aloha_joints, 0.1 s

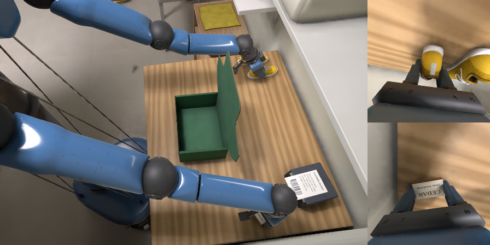R joints 10 51 34 0 -84 -37, 689 -322 17, 1 0 -100, -46 89 0, 69. L joints 3 50 32 -6 -49 11, 803 277 27, 52 11 -85, -20 98 0, 39. Torso joints 705. Base. Camera 460 -423 868, -2 48 -88, 100 -4 -4
[0.061, 0.866, 0.550, -0.103, -0.863, 0.190, 0.42, 0.173, 0.885, 0.589, 0.000, -1.469, -0.654, 0.73, 0.705, 0.000, 0.000, 0.000]

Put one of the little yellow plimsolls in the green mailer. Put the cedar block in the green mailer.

[0.062, 0.848, 0.602, -0.099, -0.898, 0.184, 0.37, 0.175, 0.866, 0.642, 0.005, -1.496, -0.656, 0.67, 0.705, 0.000, 0.000, 0.000]
